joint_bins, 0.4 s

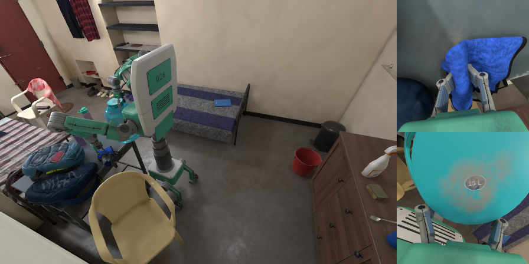R joints 144 10 73 110 -40 -72 59, 302 3 1076, 1 0 -100, 42 -91 0, 93. L joints 125 33 16 123 -82 -34 56, 376 327 744, -5 1 -100, -14 -99 0, 11. Torso joints 237. Base. Camera -871 878 1867, 35 -67 -66, -90 -43 -4

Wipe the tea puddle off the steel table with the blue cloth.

128 128 128 128 128 129 128 193 110 131 158 120 145 140 119 13 129 128 128 128
